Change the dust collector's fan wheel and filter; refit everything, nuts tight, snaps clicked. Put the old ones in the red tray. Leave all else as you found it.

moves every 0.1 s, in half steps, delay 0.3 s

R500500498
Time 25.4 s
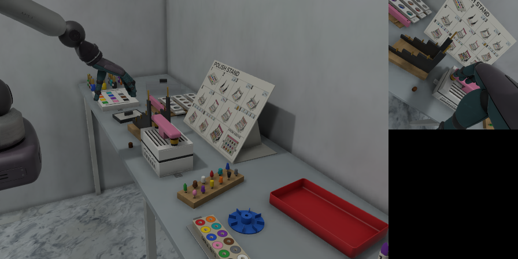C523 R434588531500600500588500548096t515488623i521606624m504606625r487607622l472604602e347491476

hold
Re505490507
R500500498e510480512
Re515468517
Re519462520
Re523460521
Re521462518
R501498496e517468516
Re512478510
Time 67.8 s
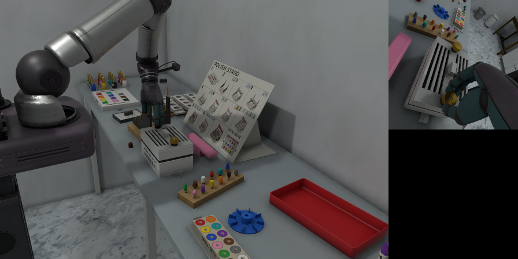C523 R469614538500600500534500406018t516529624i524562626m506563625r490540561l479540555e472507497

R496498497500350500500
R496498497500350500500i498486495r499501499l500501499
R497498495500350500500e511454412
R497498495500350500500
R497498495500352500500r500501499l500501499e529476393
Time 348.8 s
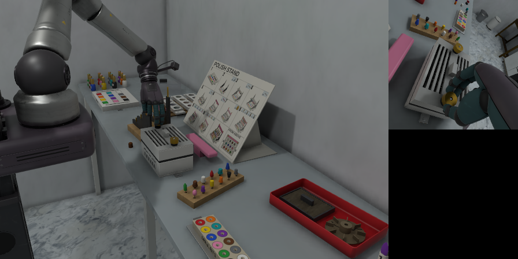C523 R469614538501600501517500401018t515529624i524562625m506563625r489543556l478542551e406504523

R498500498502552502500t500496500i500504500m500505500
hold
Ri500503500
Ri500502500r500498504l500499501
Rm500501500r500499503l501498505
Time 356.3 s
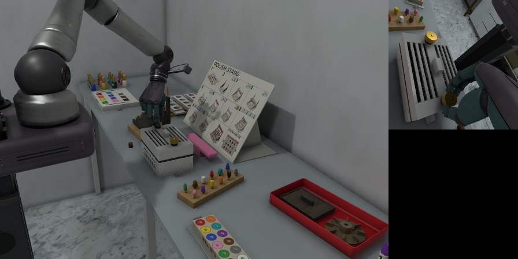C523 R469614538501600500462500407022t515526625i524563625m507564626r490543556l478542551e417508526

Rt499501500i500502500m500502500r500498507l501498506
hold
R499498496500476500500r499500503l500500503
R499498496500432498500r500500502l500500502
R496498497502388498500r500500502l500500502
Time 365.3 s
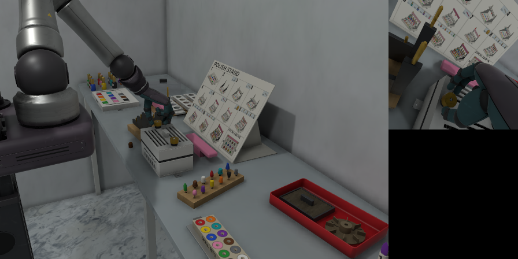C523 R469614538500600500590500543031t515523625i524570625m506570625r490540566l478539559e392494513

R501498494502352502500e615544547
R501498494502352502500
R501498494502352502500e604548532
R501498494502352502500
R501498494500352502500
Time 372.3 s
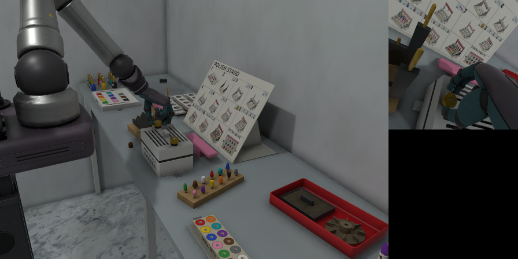C523 R470615538500600500594500533030t515524624i523569625m506569625r490540566l479540559e393493512

R501498494502352500500e608552555
R501498496502352502500
R501498494502350502500e613548536
R501498494502350502500
R502498492502352502500e583552526
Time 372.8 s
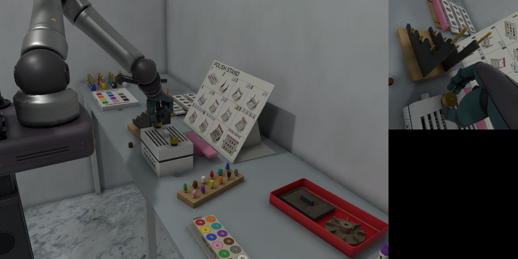C523 R469615538501600499521501598029t515525624i523569625m506569625r490540566l479540559e399505523

R501498494500352502500
R501498494500352502500
R501498496498352502500
R501498496500352502500e507550518
R501498496500352502500
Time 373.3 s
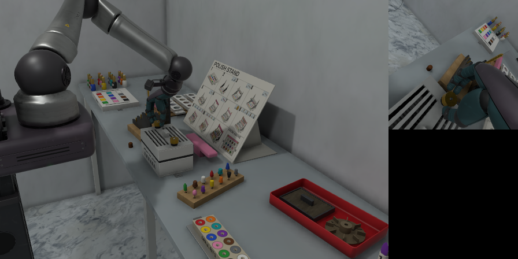C523 R469615538501600500426501567029t515524624i523569625m506569625r490540566l479540559e417514529

R500498498500352500500
R498498498498354500500t500505500i500497500m500495500
R498498498498354500500
R498498498498374500500t500505500i500497500m500495500
R498498500500416502500t500500499i500497501m500495500e449514502
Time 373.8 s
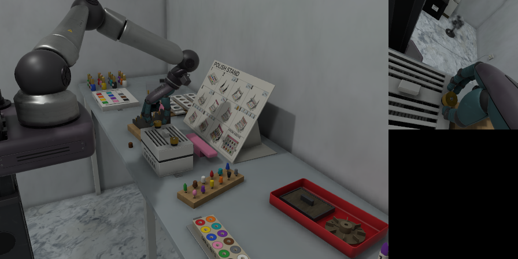C523 R469615538501600501405501469029t515525624i523569625m506569625r490540566l479540559e419523532

Ri500497501m500499500
Ri500496500
R500500498500518498500i500498499m500499499
R500500498500562498500t501511498i499494498m500493498r500500499l500500499
R500498498500606498500t502521495i498489497m499489496r500500497l500500497
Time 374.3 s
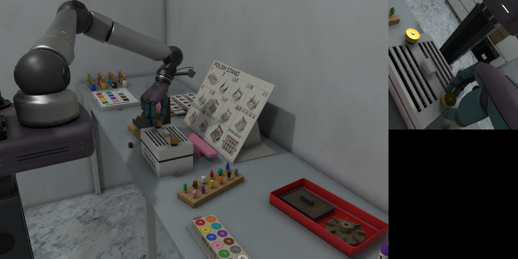C523 R469614538499600500445500417023t515526624i524565626m506564626r490540566l479540559e408526533

R500498498500632500500t502519495i499490497
R501498496502642502500t502521493i498489496m499489495r500500497
R499498496502644502500t503523492i498487495m500487494r500500497l501501498
R499498496502646500500t504526491i498486495m500486494r500500497l501501498e527466487
R498498498500646500500t504528489i498485495m500485493r500500497l501501498
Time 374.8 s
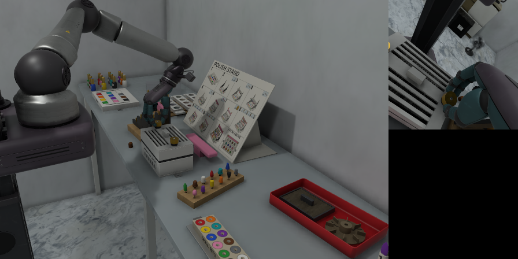C523 R469615538501600500409501458019t515529624i524563625m506563625r490540564l479540557e415525533

R501498496500646500500r500500497l500500498
R501496496502646500500t505528489l500500498e475454483
R499498496502646500500r500501497l500500498
R499498496502646500500
R499498496500644500500e419454478
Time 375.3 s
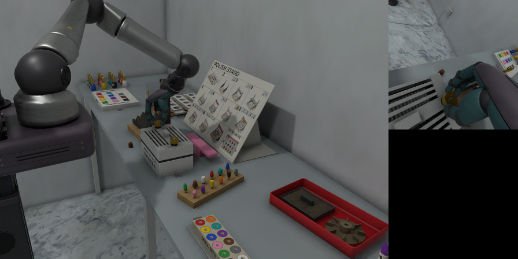C523 R469615538500600500416501554018t514529624i525562625m506563625r490540559l479541554e420518530

R499496496500644500500r499501499l500501499
R499496496500644500500e382462467
R499498496500644498500
R497498495500644498500t505528489r500502499
R497498495500644498500e410448440
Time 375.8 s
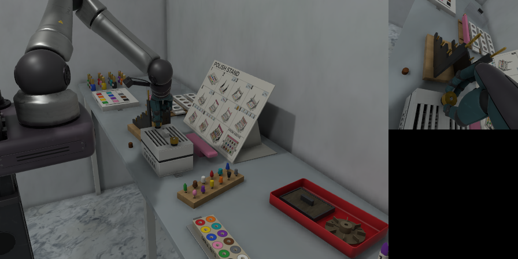C523 R469615538500600500502500600018t514529624i525562625m506563625r490541557l479541552e408509526

R497498495500644500500
R498498498500642498500
R498496498500640498500
R498496498500640498500
R498496498500642500500
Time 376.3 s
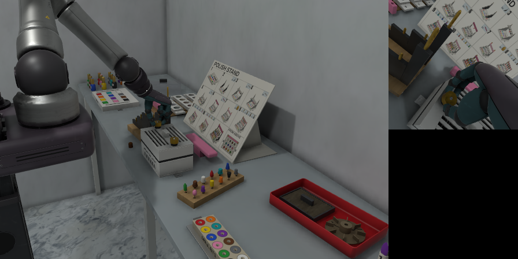C523 R469615538499600500586500551018t515529624i525562625m506563625r490543556l478542551e389499516

R498496498500644502500e562514528
R498496498500646502500
R496496497500646502500
R496498497500644502500t508529489
R496498497499644504500
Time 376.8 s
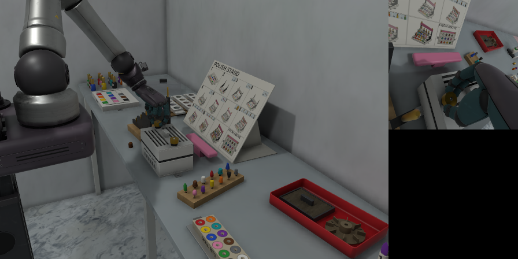C523 R469615538501600501590500456018t513529624i525561625m506562625r490543556l478542551e399492513

R498496498499626504500t512529488i496486494
R498496500499586504500
R498496500500544502500t516529489
hold
Rt518529489m499484493
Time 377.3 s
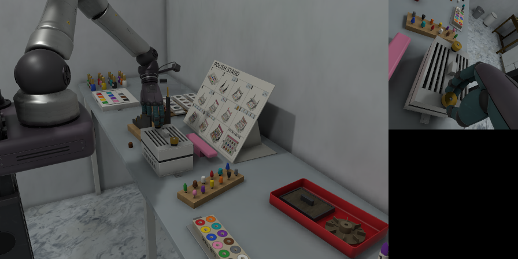C523 R469615538501600500515500401016t508530623i525560625m507562625r490543556l478542551e412502522

hold
Rt516525491i497488496m498486494
Rt507511498i499495499m499494498
Rt500499500i500501500m499500500
Rt500497500i500502500m500503500
Rt500495500i500504500m500505500
Rt503493500i499507499m500507499r500499504l500499501
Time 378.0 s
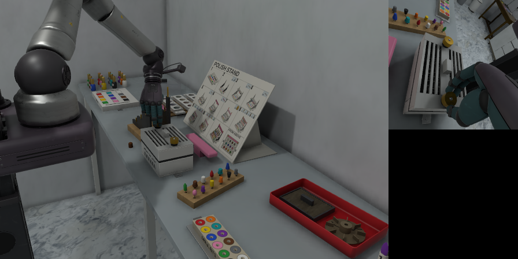C523 R469615538500600500503500400017t508530623i524561625m507563625r490543556l478542551e415504524

Rt505495501i499508500l501498505
Rt506498501i499506500m500503500r500498507l500499504
R501500496500498500500i500502501l500499503
R501498496500466500500t503501500i500499500r500501503l500500502
R501496496500428500500r500500502
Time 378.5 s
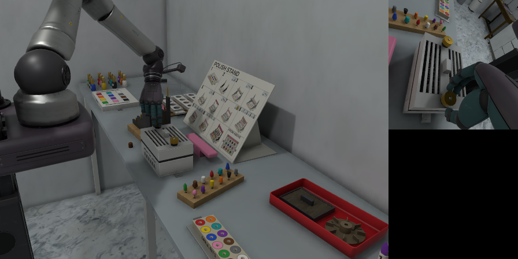C523 R469614538500600500503500400031t510523624i524569625m507570625r490542559l478541553e415504523

R498494498500392500500r500500502l500500502
R498494498500376500500m499500500r500499502
R498494498500370498500l500500502
R498494498500370498500r500499501e448448451
R498494498500370498500
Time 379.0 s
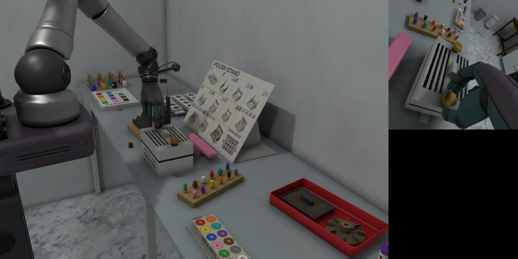C523 R469614538500600500532500405032t515523624i524570625m507571625r490541564l478540557e410501521

R496494499500370500500
R498494500500368500500l501499501
R496494499500368500500
R496494497500368500500
R495494495500372500500
